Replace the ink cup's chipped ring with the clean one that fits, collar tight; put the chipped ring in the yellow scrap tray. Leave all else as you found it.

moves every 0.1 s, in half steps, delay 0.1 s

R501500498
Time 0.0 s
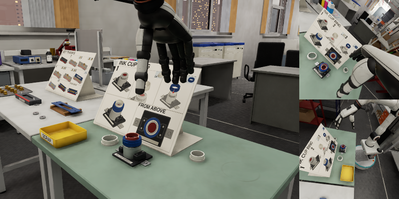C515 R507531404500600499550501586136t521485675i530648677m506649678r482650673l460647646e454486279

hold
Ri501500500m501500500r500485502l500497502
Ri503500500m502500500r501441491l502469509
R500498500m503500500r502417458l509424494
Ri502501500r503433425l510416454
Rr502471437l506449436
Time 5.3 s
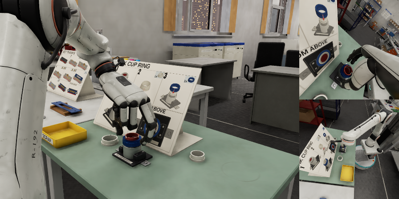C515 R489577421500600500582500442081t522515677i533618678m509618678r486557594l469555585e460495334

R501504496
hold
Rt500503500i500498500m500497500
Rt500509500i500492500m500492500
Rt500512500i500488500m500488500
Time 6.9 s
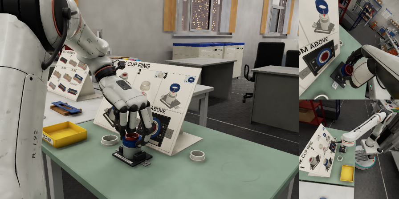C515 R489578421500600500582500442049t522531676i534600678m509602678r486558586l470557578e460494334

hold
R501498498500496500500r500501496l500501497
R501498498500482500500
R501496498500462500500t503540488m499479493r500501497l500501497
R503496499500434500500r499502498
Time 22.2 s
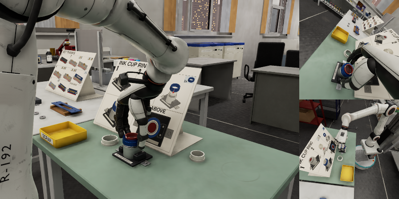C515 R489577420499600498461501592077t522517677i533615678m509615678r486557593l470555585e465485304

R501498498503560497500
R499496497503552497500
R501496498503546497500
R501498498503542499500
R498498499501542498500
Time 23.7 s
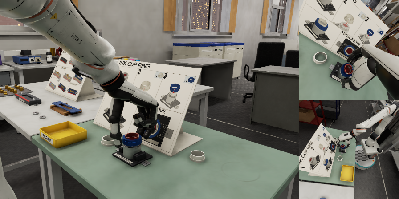C515 R489577420500600501580500560077t522517677i533615678m509615678r486557593l470555585e460485296

R500500500497590501500t500502500i500499500m500499500
R499502502498596499500t500505500i500495500m500495500
R500502500496598499500
R500502500496600500500t500505500i500498500m500498500
R500502500497602501500t501517498i500493500m500493499r500500497l500501497
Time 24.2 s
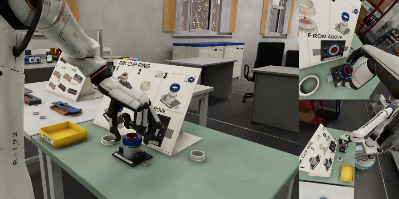C515 R489577421500600502594500465066t522524676i533611678m509611678r486557593l470555585e459489322

R500502500497578501500t500503500i500495500m500495500r500500501l500500499
R500502500497536503500t499497500i500496500r500500501l500500501
R503500497497508501500i500496501m500497501
Ri500496500m500496500
R499500497i500496500m500496500
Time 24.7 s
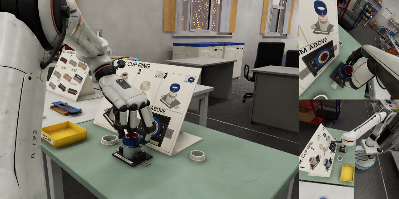C515 R489577421500600500582500442058t521524676i533603678m509603678r486557594l470556585e460494333

Rt501514499i500495499m500495499r500500498l500500498
Rt502529495i499488498m500489497r500500496l501500496
Rt503540489i498481495m500483494r500500496l501501496
Rt503537490r500500496l501501496
Rt503535490i498480495m499482494r500500496l501501497
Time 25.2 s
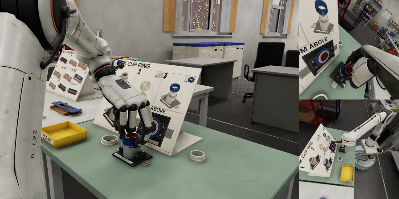C515 R489577421500600500582500443049t521531676i534601678m509602677r486557588l470557579e460494334

R501498496500472500500t502531492i498482496m499483495r499500496l501501497
R503498497500430500500t502527494i498485497m500486496r499501496l500501497
R501496496500406500500t502522495i498488498m500489497r500501496l500501497
R501496498500400500500t502518497i499490499m500491498r500501496l500501497
R501498498503400499500t501513498i499493499m500494499r500501496l500501497
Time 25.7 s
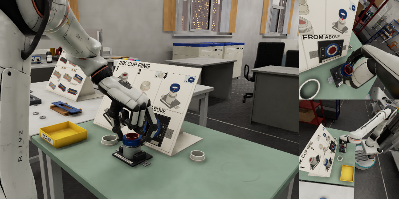C515 R489577421499600499600501502050t522530676i534601678m508601678r486558583l470558575e459487315

R500498496503402499500t500511498i499494499m500495499l500501497
R500498496503408499500t500509499i500496499m501497499r499502498
R499498497504422500500t500508499
R500498496504434501500t500510499i499494499m500495499r499502499
R500498496502438501500t501513498i499492499m500493498
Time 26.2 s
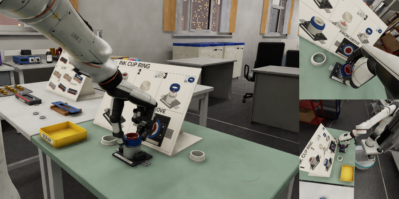C515 R489577421500600499569501573051t521530677i534602678m509602678r485560579l469559572e460484294

R501498496502446501500t501514498m500492498
R501498496504454501500t501513498
R501498498504460501500t501512498
R501498498502460501500t500510498i499493498m500494498
R501500498500458500500t500509499i499494499
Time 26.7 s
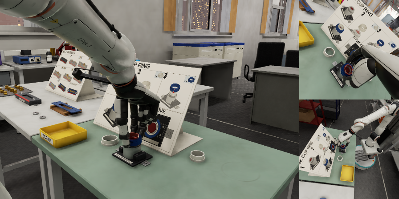C515 R489577421501600499526500596051t521530677i534602678m509602678r485561579l469559572e460485291

R501500496502458501500t500508499
R501498496501460503500t501511498i499493499m500493498r500501500
R501498496499458502500t501512498i499492498
R501500498499458502500
R501500498501456503500
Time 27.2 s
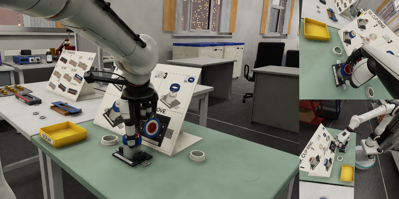C515 R489577421501600500487501599051t522530677i534602678m509602678r486561579l469559572e461485295

R501498498501450503500t500513498i499491499m500492498
R501498498499444502500t500515497i499490498
R501500498499440502500m500491498
R501500496499432502500t501514498i499491499m500492498
R501500496499422502500t501513498
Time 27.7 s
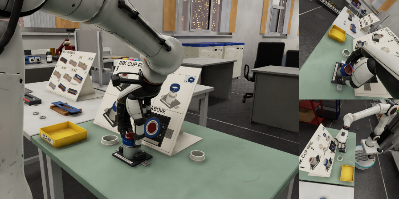C515 R489577421501600501434500576051t521530677i534602678m509602678r486561579l469559572e467486307

R501500498497412501500i498492499m500493498
R501500498496406500500t501510498i499494498m500494498
R503500499495404502500t501507499i499495499m500496499
R503500497495408502500
R501500496496412500500t500510498i499494499m500494498l500500501
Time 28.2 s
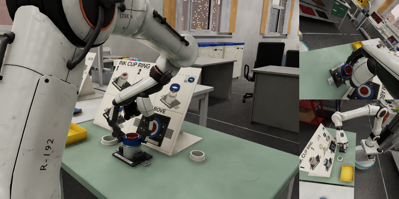C515 R489576421500600502400500499052t522529677i534602678m509602678r486561579l469559572e478495330

R501500498496444500500t500512498i499492499m500493498
R501500498494478500500
Rt501515497i499491498m500493498l501500500
Rt501514497i499492498
Rt501512498i499493498m500494498
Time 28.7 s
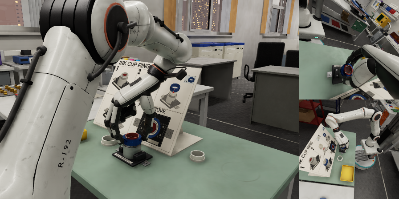C515 R489577421500600500402500481051t521529676i534601678m509602678r486561580l469560572e480499338

Rt500505500i500497500m500497500
Rt500499500i500500501m500501500l499500500
Rt500499500i500501500
Rt500498500i500502500m500502500
Rt500498500i500502500m500502500l501500500
Rt500496500i500505500m500505500r500500501l501500501
Ri500506500m500507500r500500504l502498505
Rm500504500r500497508l502496507
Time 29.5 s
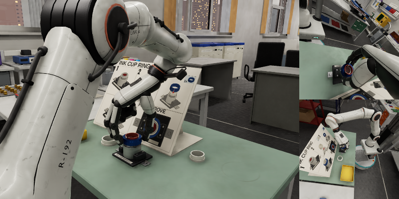C515 R489577421500600500402500481061t521525677i534607678m509607678r486561580l468559573e480499338

Rr500498505l501498504
R501498498502502501500r500497507l501497504
R501498498502530501500t500494500i500506500m500505500r500498506l501498504
R501498498500566500500r500498505
R500496496500588500500r500500503l501500502
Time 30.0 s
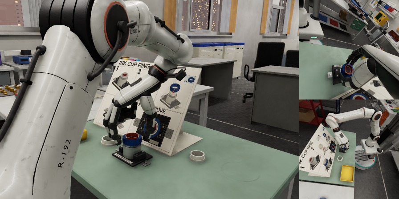C515 R489577421500600499400500497071t521521677i534613679m509613678r486557591l470554582e479496333

R500496496504596500500l501501502
R501496496504598500500
R499496497504592500500l500501501
R499496497505586498500
R500494496507574499500
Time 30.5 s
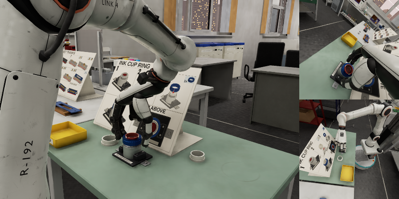C515 R489577421500600497440502580076t521518677i534615678m509615678r486557594l470555584e468486309

R499494497507566499500
R499496497505562498500
R501498498503556497500
R501498498501548498500
R498498499501542498500
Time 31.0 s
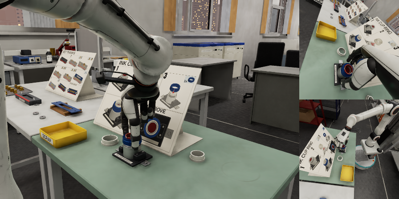C515 R489577420499600499487501599076t521518677i534615678m509615678r486557594l470555584e461485296

R498498499501542498500
R499498497503542499500
R499498497501540498500
R498498499501540498500
R500498500501542498500
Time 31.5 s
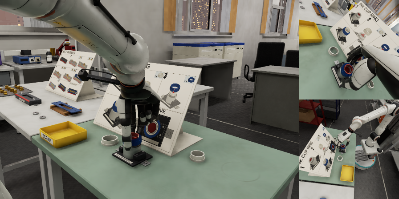C515 R489577420499600500527501596076t521518677i534615678m509615678r486557594l470555584e459485291

R500498500501542498500
R500498500499542497500
R500500500499548497500
R500500500498556499500
R500498500499562497500
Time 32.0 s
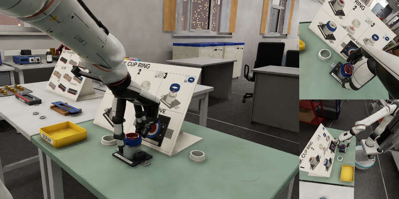C515 R489577420499600500565500576076t521518677i534615678m509615678r486557594l470555584e460484293

R500498500499572497500
R500500500498584499500
R502500501498594499500t500505500i500495500m500496500
R502500501498598499500
R500502500496600500500t500503500i499499500m500498500
